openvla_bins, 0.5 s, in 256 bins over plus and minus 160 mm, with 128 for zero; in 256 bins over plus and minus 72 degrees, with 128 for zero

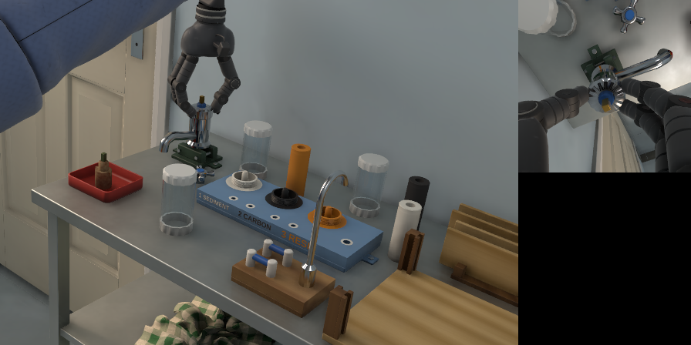R -119 -142 1442, -12 90 42, -91 7 -42, 37, tips 0 -30 176, 15 29 178, -15 30 178. Camera 1425, 11 -90 -42

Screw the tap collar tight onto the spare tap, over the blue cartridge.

128 129 127 117 214 168 38 128 128 128 128 128 128 128 128 128
